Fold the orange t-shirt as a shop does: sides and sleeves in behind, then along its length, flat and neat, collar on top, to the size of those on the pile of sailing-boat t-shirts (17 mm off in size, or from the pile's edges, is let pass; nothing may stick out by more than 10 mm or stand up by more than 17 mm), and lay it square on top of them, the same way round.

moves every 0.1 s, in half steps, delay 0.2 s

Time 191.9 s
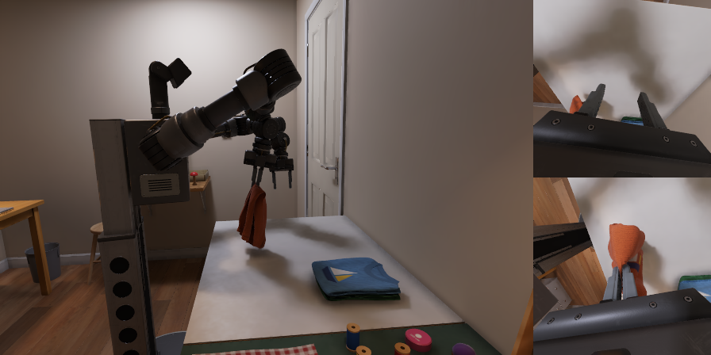C511 R485559510480598499598520508005e505470451 L514574574503594466600495496058e467503640

hold
R502502500
R504506501
R508510499500500502500
R512514500
R516516500500500502500
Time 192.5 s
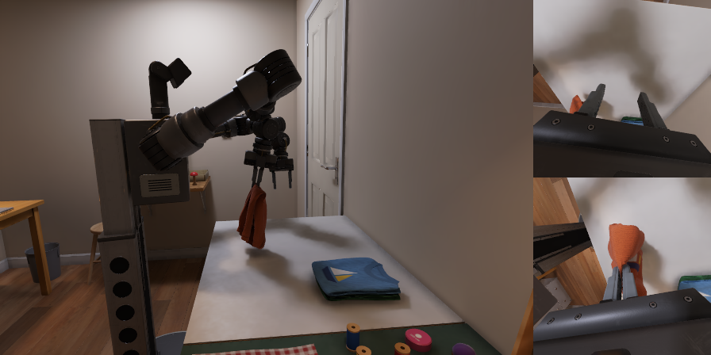C511 R486560510480598498598520508005e506471452 L514574574503594466600495496058e467503640

R518520502500500502500
R520522503499500504500
R522522503499500504500
R524522503499500504500
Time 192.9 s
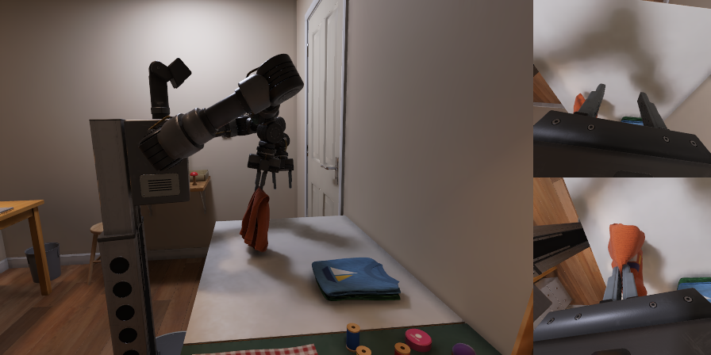C511 R489564510478598498597522508005e508475452 L514574574503594466600495496058e467503640

R524522501
R526522501500500502500
R526520503502500502500
R526518503499500504500
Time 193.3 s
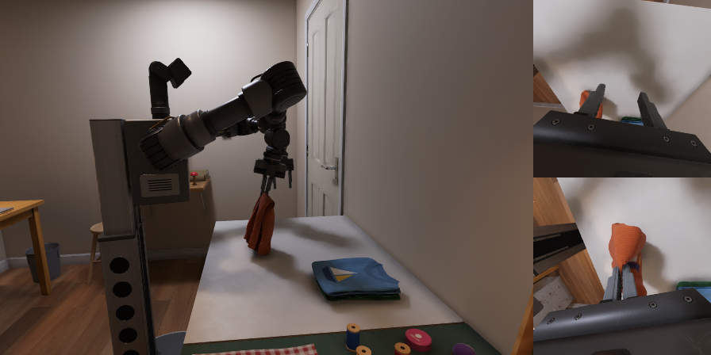C511 R494568511476597498597524508005e510478453 L514574574503594466600495496058e467503640

R528518502
R528518502500500502500
R528518502
R528518502500500502500
